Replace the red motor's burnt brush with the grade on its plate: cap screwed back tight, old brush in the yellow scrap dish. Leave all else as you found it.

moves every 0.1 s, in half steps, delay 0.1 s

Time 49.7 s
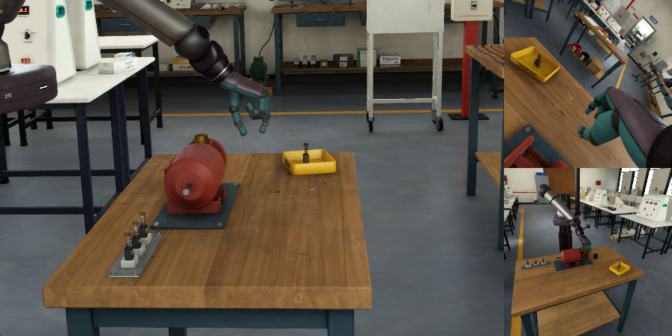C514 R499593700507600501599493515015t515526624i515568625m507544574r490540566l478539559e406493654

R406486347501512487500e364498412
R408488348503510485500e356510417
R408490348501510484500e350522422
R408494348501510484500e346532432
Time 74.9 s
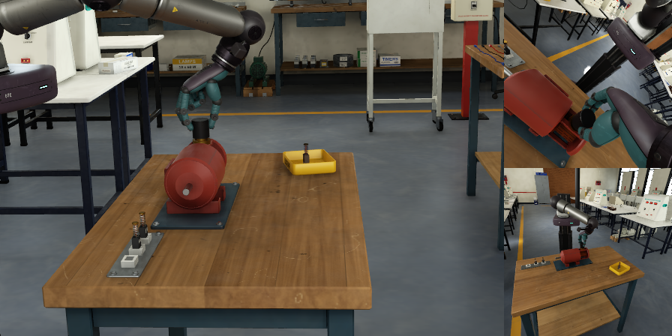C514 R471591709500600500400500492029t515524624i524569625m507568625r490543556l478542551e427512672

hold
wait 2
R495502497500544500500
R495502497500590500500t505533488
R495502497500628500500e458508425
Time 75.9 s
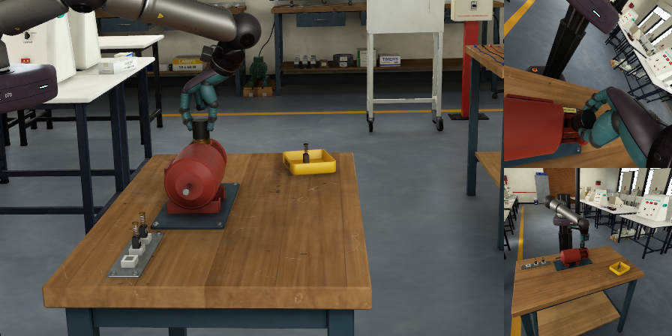C514 R471591709501600499420501560029t513523624i523568625m506567625r490543556l478542551e420511659

R495500497502654501500e396446421
R493500496502656501500
R493502496503656499500
R493502496503656499500
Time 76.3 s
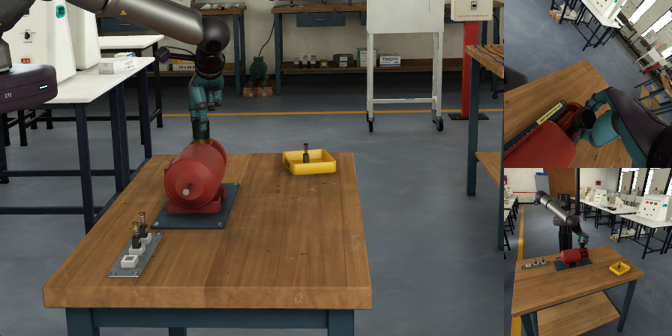C514 R471591709500600499488501599029t513524624i523568625m506568625r490543556l478542551e405504647

R492502497501654498500
R491502499502646501500
R491504499500638500500
R491502499501630498500
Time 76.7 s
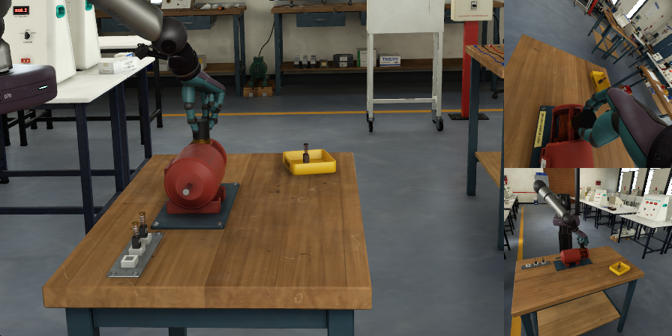C514 R471591709499600499564501577029t513524624i523568625m506568625r490543556l478542551e396484652

R492502497501620498500t508534487m500485494e533388721
R492500497499614497500e530420719
R493500496498604499500t509535487i498482494m500484494e523450703
R494500498498596499500t509536486i498481494m500483494e516470685
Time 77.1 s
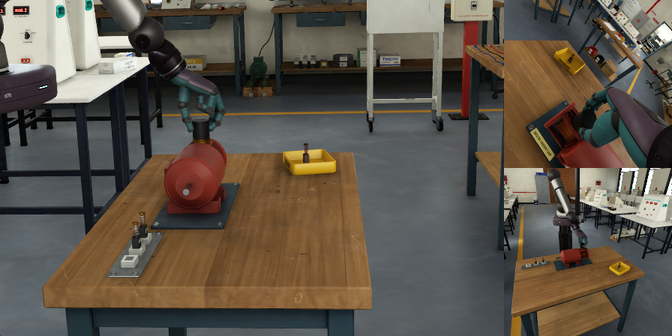C514 R471591708499600501597500523029t513524624i523569625m506568625r490543556l478542551e400465682

R494500498497590501500e510486676
R493500500497586501500
R494500501498580499500t505536486m499484494
R496498502498576499500e501512617
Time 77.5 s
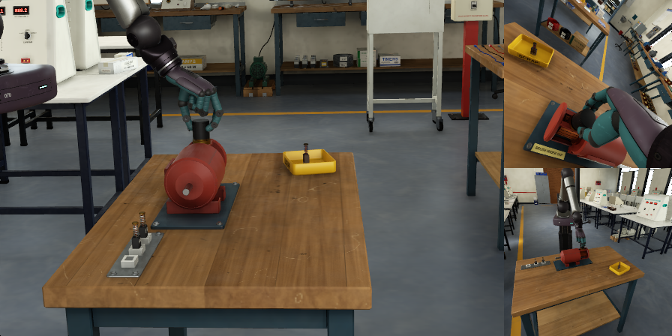C514 R471591708500600501597500474029t517524624i524569625m507568625r490543556l478542551e402462709

R496500502498572499500e506512556
R497500501500570500500e515512510
R496500500500584500500t504535487i498481494m500486494
R498500499502608501500
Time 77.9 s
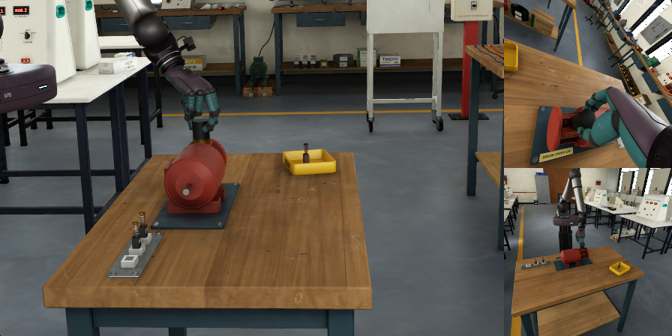C514 R471591708501600500580499440029t516524624i523569625m506567625r490543556l478542551e403463722

R496500500502630501500t504533488i498482495m500487495
R496500500501644503500t504533488i498484495
R496500500501650503500t505531489i498486495m499489496e563564510
R496500500501654503500t505530490i498486496
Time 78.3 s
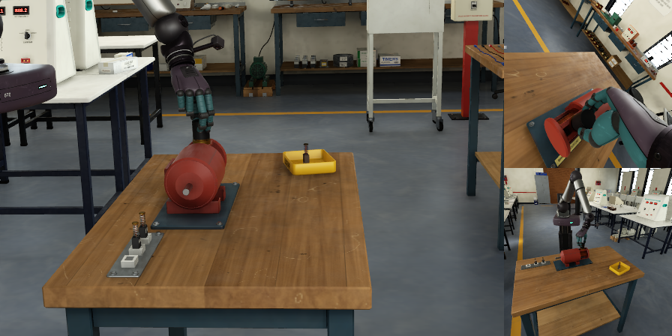C514 R471591708501600500531499405029t514523624i524568625m506567625r490543556l478542551e409468722

R494500501502654501500e572576470
R494500501502654501500t506532489e575580425
R496500500502654501500e573584383
R497500498502654501500t505532489i498484495m500488496e562588357
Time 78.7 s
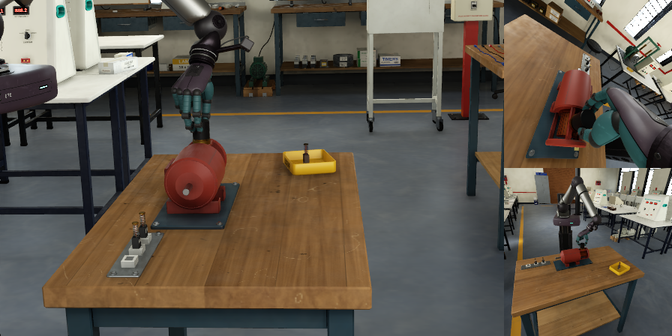C514 R471591708501600500453500412029t515524624i524568625m506567625r490543556l478542551e419478719

R497500498502654501500t504533488i498483495e545588341
R496500495502654501500e526586331
R496498495502632501500e509570353
R496498495502588501500
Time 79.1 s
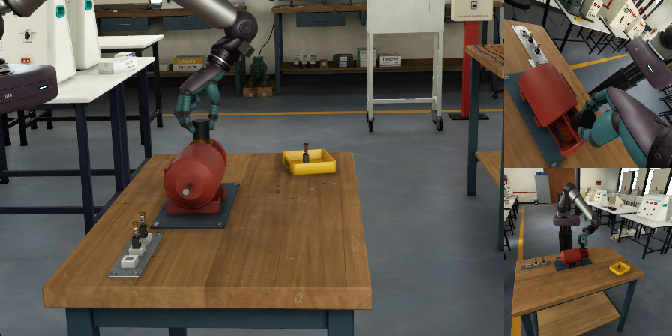C514 R471591709501600499407501463029t515524624i524568625m506567625r490543556l478542551e427491697

R496498495502546501500
hold
hold
Rt507532489i497484495
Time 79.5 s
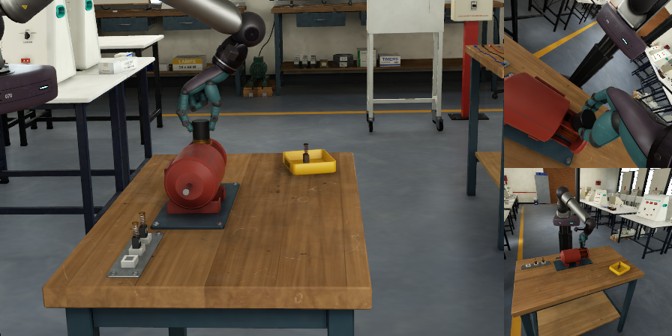C514 R471591709500600500400500510029t514524624i524568625m506568625r490543556l478542551e427496685

hold
Rt503517496i499492498m500494498
R495500497500498500500t499500500i501500500m501500500e503508492
Rt499498500i501502500m500502500e502510489
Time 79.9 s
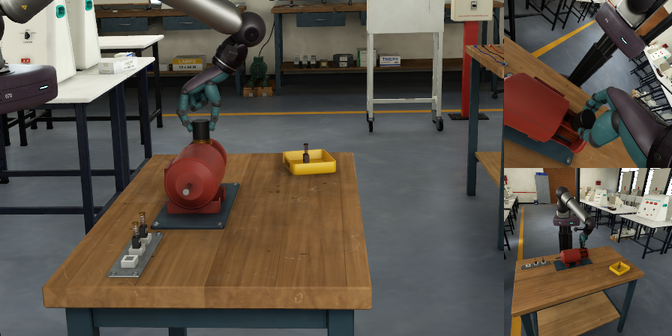C514 R471591709500600500401500511030t515523624i523568625m506567625r490543556l478542551e427496685

R495500497500500500500t499497500i501504500m500504500
R497500498500478500500t500493499i500509500m500509500r500499502l500499501
R497498498500436500500t502494500i500507500r500498504l501497503
R497498501500392500500t502497500m500505500r500499503l501498505
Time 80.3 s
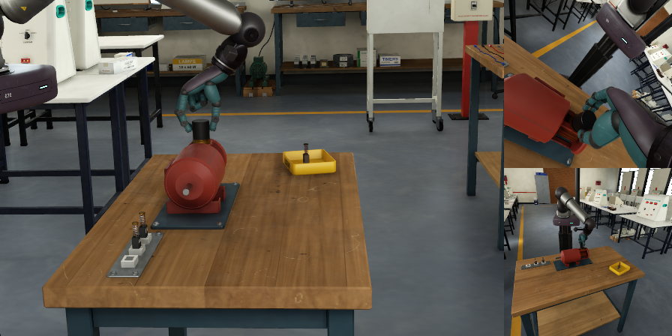C514 R471592708500600500400500509039t513519624i524573625m506572625r490543556l478541551e427497683

R497498501500366500500t501500500r500499506l500499503
R497498501498354499500t500502500l500500502
R498496499498350499500r500499505l500500502
R498496499497348501500r500500502
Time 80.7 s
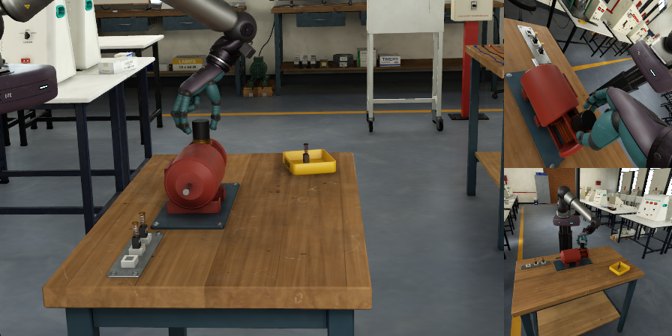C514 R471592708500600501413501450047t515516624i524577625m506577625r490541563l478539555e427494689

R498496499497346501500r500500502
R497496501497348501500l500500502
R497496501500348500500
R497498501500348500500
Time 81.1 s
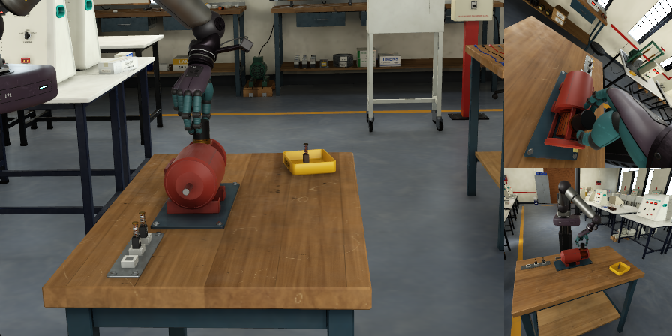C514 R471592708500600500477500403046t515517624i524577625m506577625r490540565l478539557e422485691

R497498501500348500500l501500501
R494498501500348500500
R493498503500348500500
R493498503500348500500
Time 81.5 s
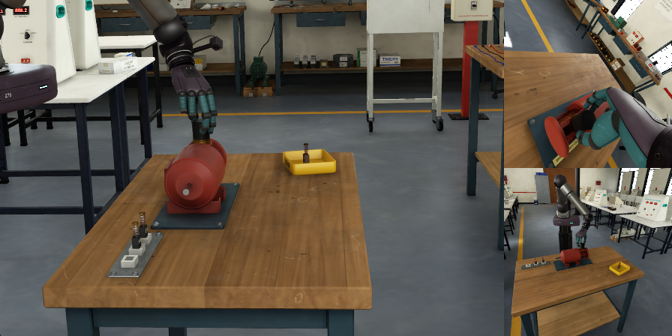C514 R471592708500600500554500416046t515517624i524577625m506577625r490540566l479539559e413475685

R493498500500348500500
R494498498501348498500
R494498498501348498500
R495498497501348498500
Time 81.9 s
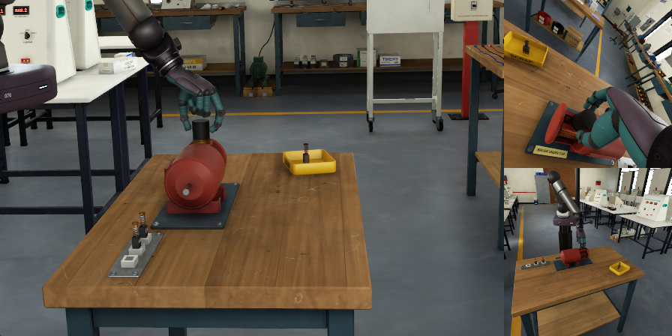C514 R471591709499600500598501481046t515517624i524577625m506577625r490540566l479539559e402470676

R495498497501348498500
R496498495501348498500e517522485
R495498492502348501500
R497498491502348501500
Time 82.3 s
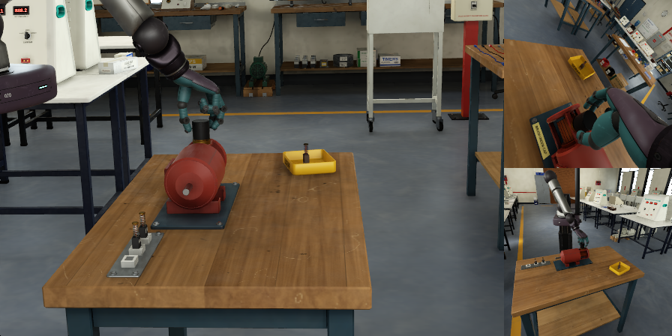C514 R471591709500600499581500559046t515517624i524577625m506577625r490540566l479539559e399470671

R497498491502348501500
R498500492500350500500
R498500492499350502500
R500500493499350502500e583578534
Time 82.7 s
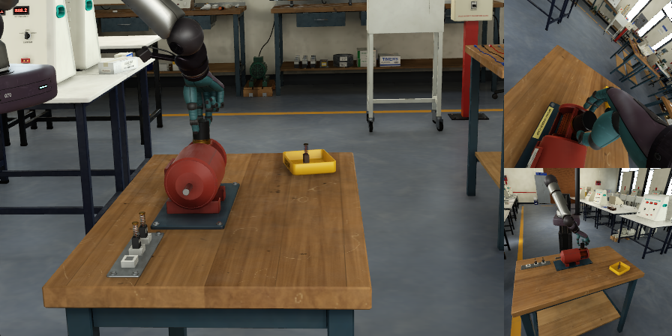C514 R470591709501600500513500599046t515517624i524577625m506577625r490540566l479539559e408479670

R500500496499348502500
R502498497499348502500
R503498499499350502500
R503498499499350502500
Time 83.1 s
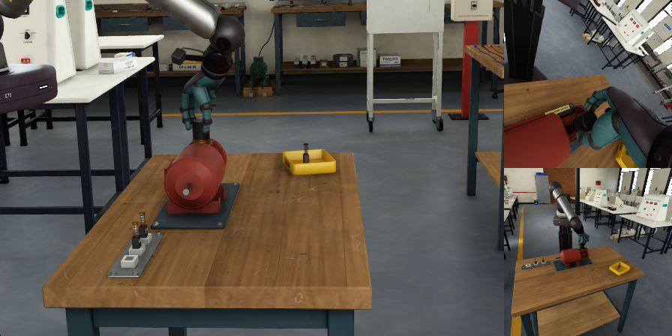C514 R470592708501600500437500578046t515517624i524577625m506577625r490540566l479539559e419489675

R502498501499350502500
R502498501499372502500
R502498501499416502500
hold
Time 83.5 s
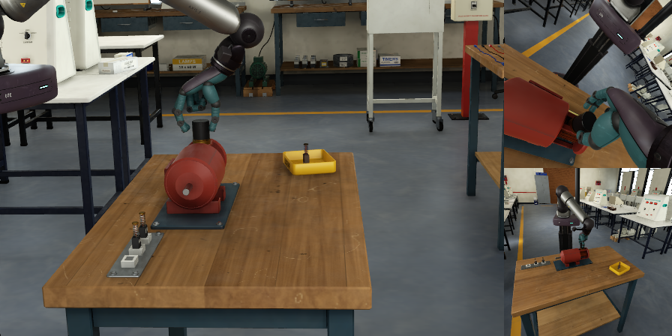C514 R470592708500600500401500511046t515517624i524577625m506577625r490540566l479539559e426494686

R500498500500484500500
hold
hold
hold
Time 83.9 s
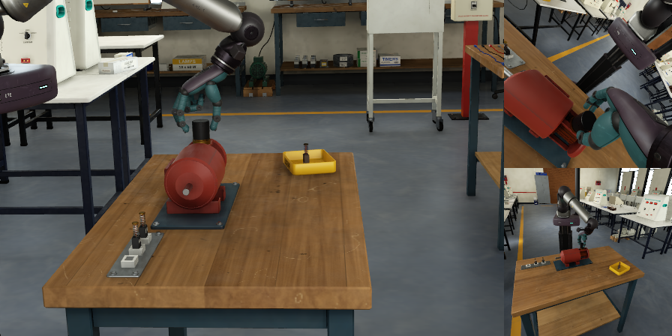C514 R471591708499600500400499492046t515517624i524577625m506577625r490540566l479539559e427495689

R497498501501502498500t500512500i500488500m500489500
R498498499501504498500t501506500i499497500m500498500
Rt502519496i499491498m500492497r500500498l500500498
R496500500500500500500t503533489i498488496m500488495r500500497
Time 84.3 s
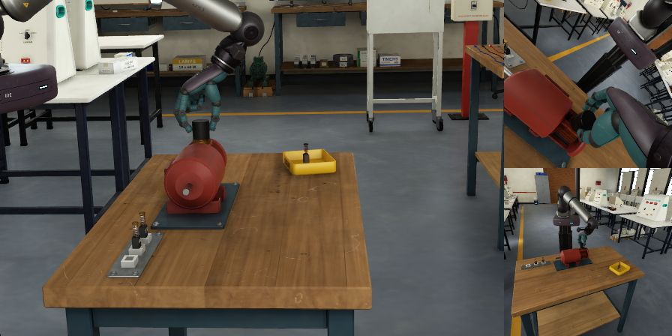C514 R471591708500600500400500492035t515521625i524570625m506571625r490540566l479539559e427495689

Rt505542482i498482495m499482493r500500497l501500497
R494498498499504502500r500500497
R494498498500544500500t505543480i498480494m500481493r500500497l501501498
R493498500500588500500r500500497l500500498
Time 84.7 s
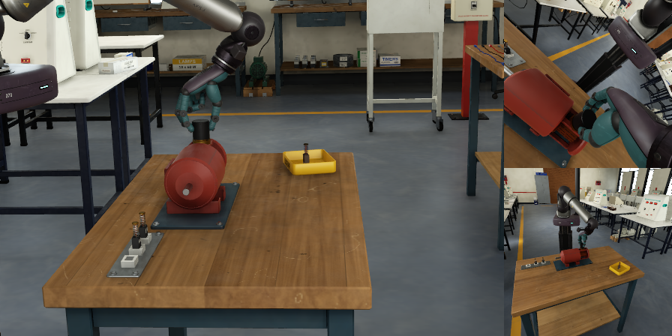C514 R471591708500600500400500493029t515525624i523568624m505569623r490540563l479539556e427495689

R492498497500626500500r500500497l500500498
R494500498502644501500t506542481i497482494m499482493l500500498e464478434
R494500498502650501500t506539483i497484495m499483494r500501497l500501498
R494500498502654501500t507536486i497486496m499485495l500501498
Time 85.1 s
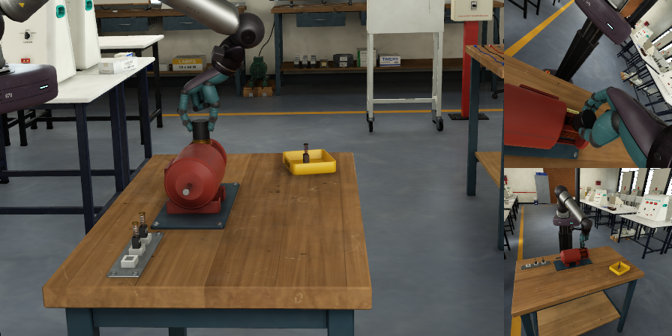C514 R471591708501600500410501543029t513524624i525567624m507569624r490540559l479539554e425494682

R496500500502654501500t507533487i497487496m499486495
R496500500502656501500t507532489i498488497m499487496r499501499l500501499
R496500500502656501500t506530490m500488496r499501499
R496498500502656501500l500501499
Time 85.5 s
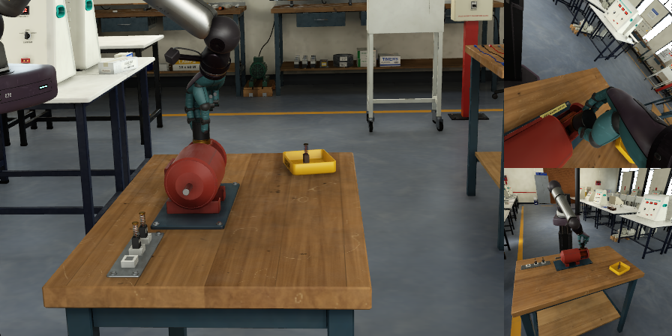C514 R471592708500600500468500595029t515524624i523568625m505569624r490541557l479541552e415485672

R494500498500656500500r500501499
R496500500500656500500t504530489
R496500500500656500500t504532488i498487496m500488496r500501499
R495500497500656500500t505536486i497484495m500486495
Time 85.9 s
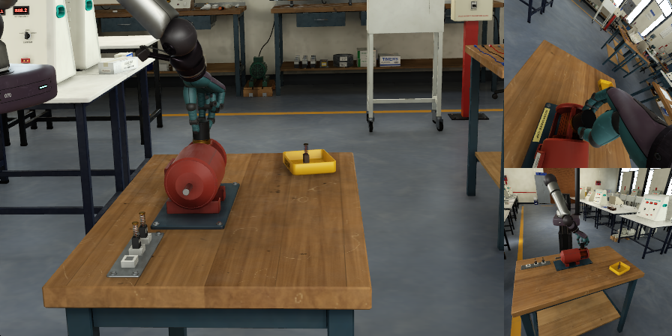C514 R471591709500600500547500588029t515524624i524568625m506568624r490542556l478542551e403475670

R495500497500654500500t505539484i497483495m499484494e480480506
R495500497500654500500
R493500496500654500500
R493500496499656502500e546508554
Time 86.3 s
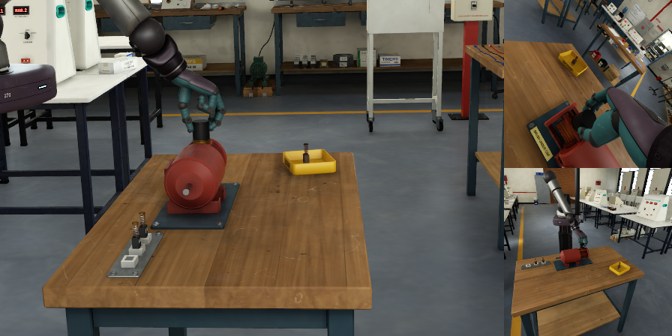C514 R471592709500600501596500527029t515524624i523568625m505568624r490543556l478542551e399470671

R495500497497656501500t505537485i498484495m501486495e561516568
R493500496497656501500t504536486
R492500497497654501500t504534487i498485495m501487495
R492500497499654502500i499486495
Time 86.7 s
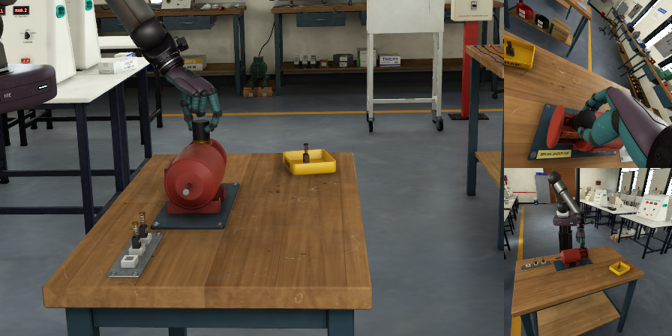C514 R471592708500600501586500448029t515524624i523568625m506568624r490543556l478542551e406472679

R492500497499654502500t504533488i499486496m500488496
R494500498499654502500
R494500498499654502500
R494500498499654502500
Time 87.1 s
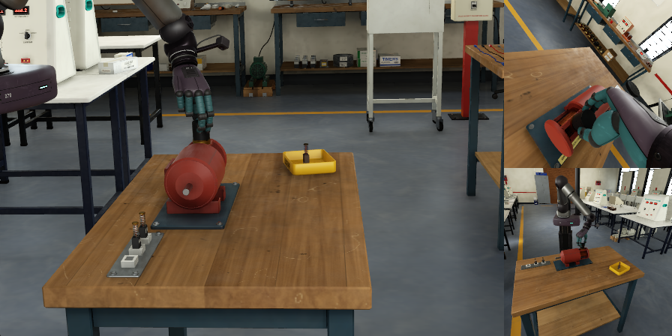C514 R471592708501600501522501402029t515524624i524568625m506568624r490543556l478542551e417479689

R494500498501656503500
R494500498501656503500t504532489i497487496
R494500498501654503500
R494500498501654503500
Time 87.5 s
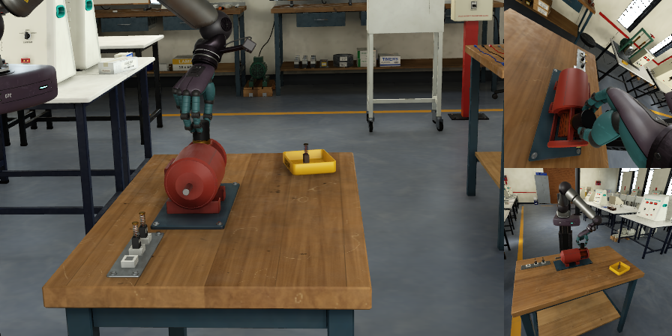C514 R471592708501600500444501417029t515524624i524568625m506568624r490543556l478542551e425489691

R494500498501654503500
R494500498501648503500e501546432
R494500498501610503500
Rt504534487i498486496m499487495
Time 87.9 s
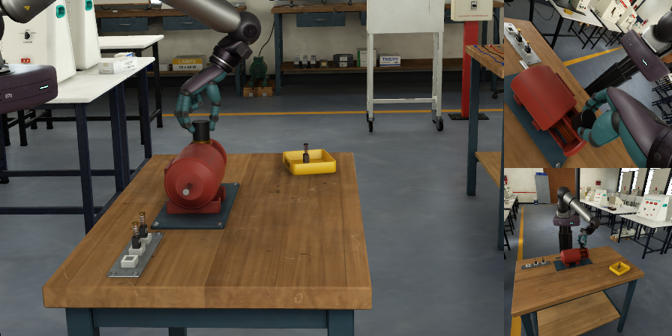C514 R471592708501600500402501482030t515524624i523568625m506568624r490543556l478542551e427497686

R494500498500530500500t504536486i498485496m499486495
hold
R494500498500504500500t504537485i498484495m500486494
hold
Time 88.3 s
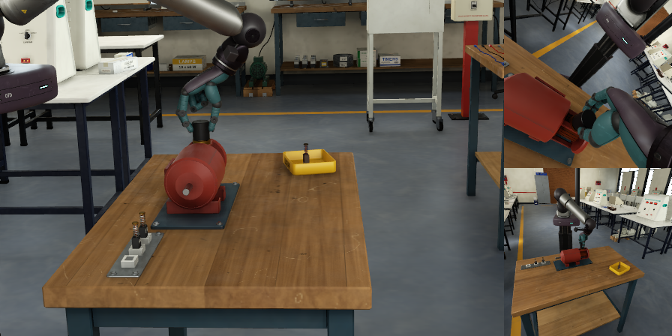C514 R471592708500600500401500510029t515524624i523568625m505568624r490543556l478542551e427499681

Rt503529490i499488496m500489496
R494500498500498500500t501510498i500496499m500496499
R494500498500496500500t500499500i500501500m500501500e502508494
R494500498500498500500t500497500i499503500m500503500e501510491
R497500498500494500500t500496499i499505500m500505500e501518487
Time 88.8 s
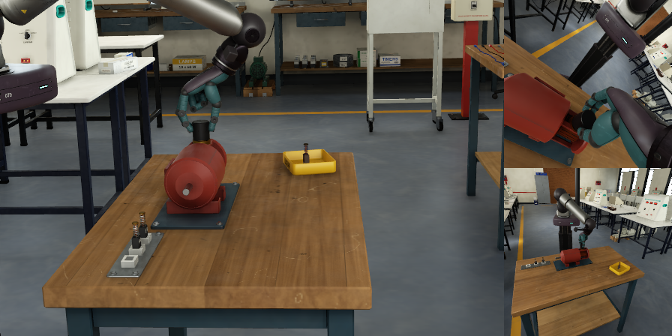C514 R471592708500600500401500510031t515523624i524568625m505568624r490543556l478542551e427499681

R497500498500458500500t500493500i500509501m500510501r500498504l500499504e506516502
R498498499500414500500i501506501m501506501r500499504l500499503
R497498501500376500500t500498500r500498507l501498506e508480546
R499496502500358500500t500501500l500500503
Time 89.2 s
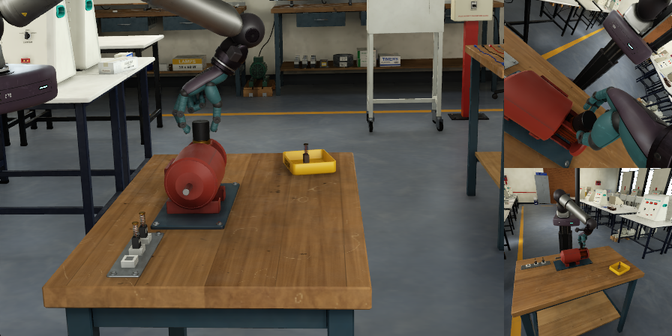C514 R471592708500600500400500493047t515515624i523576626m505577625r490541559l478541553e427501680

R497496501500352500500t500502500r500500504l500500503
R497496498499350502500r500500502l500500502
R498498499497348501500r500500502
R497498501498348499500r500500502
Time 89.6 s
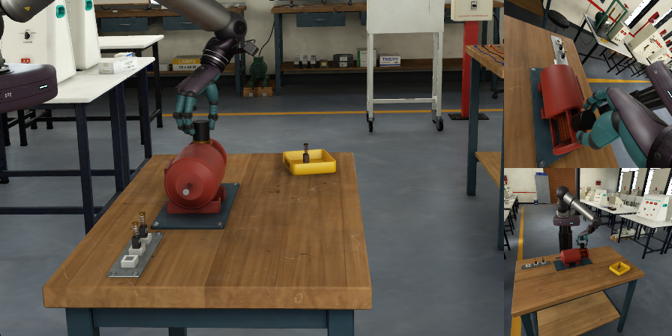C514 R471592708500600501432501426046t515516624i524577626m506577625r490541564l478540557e427494686

R497498501498348499500l501500501
R496496500500348500500r500500501
R496496500500348500500
R496496500498348499500l500499501
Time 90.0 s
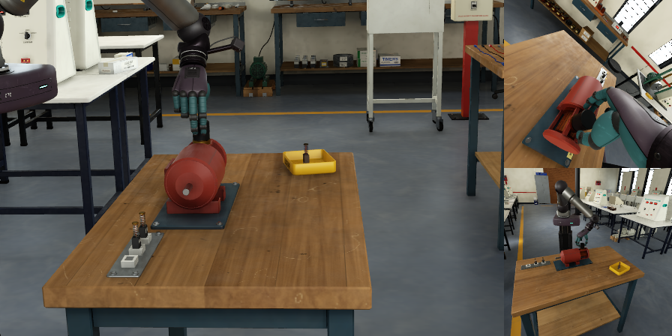C514 R471592708500600500507500400045t515516624i524577626m506577625r490541566l479540559e420485684

R496498502498348499500
R494498501498348499500
R494498501500348500500e421470423
R493498500500348500500
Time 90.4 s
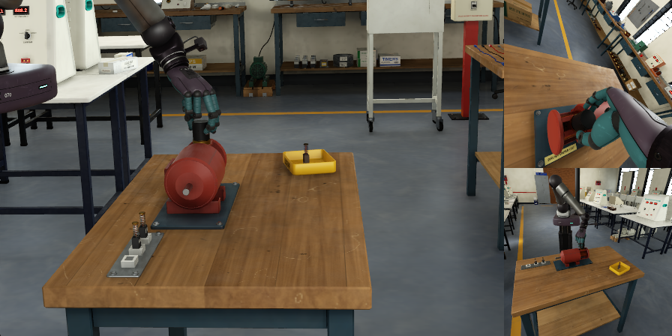C514 R471592708500600500577500436045t515516624i524577626m506577625r490540566l479539560e410476676

R494498498500350500500
R494498498501352498500
R497498498501354498500
R499496497504354498500
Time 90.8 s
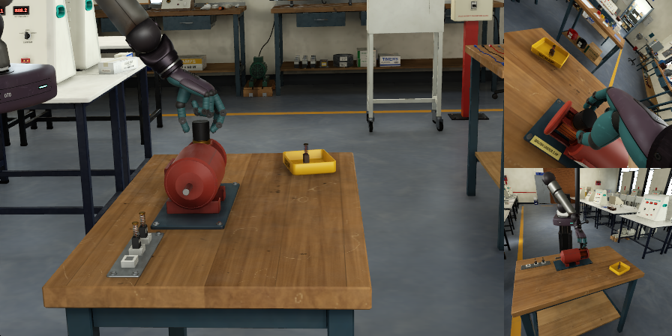C514 R471592709499600499599501511045t515516624i524577626m506577625r490540566l478539560e399472668

R499494497503354499500
R499494494502352501500e550526530
R495498492500350500500
R497498491499348502500
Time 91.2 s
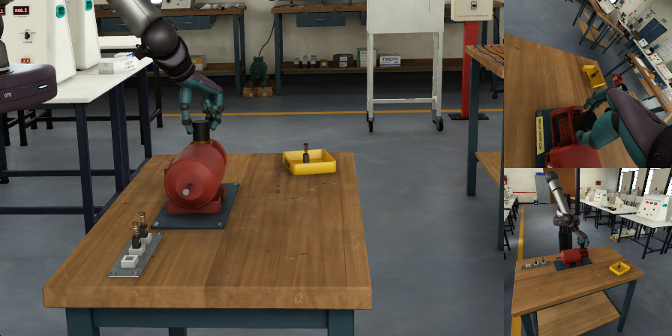C514 R471592709501600500563500578045t515516624i524577626m506577625r490540566l478539560e403471674

R497500491499348502500e575572513
R498500492499350502500e579576525
R499500494499350502500
R500498496499350502500
